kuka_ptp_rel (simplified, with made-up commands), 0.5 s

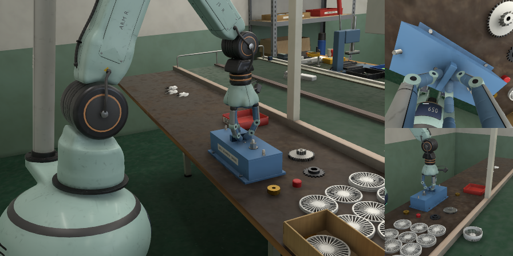R joints 3 9 122 1 37 100, 368 -21 84, 0 0 -100, -25 -97 0, 15, tips 0 -22 147, 9 6 148, -11 7 147. Torso joints 155. Camera -306 -776 466, 53 78 -33, 82 -58 -7

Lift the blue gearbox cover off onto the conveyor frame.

GRIP(23.4)
SET_thumb({thumb_x 0.0, thumb_y 29.1, thumb_z -16.1})
SET_index({index_x -31.2, index_y -18.2, index_z -28.9})
SET_middle({middle_x 32.1, middle_y -19.6, middle_z -27.2})
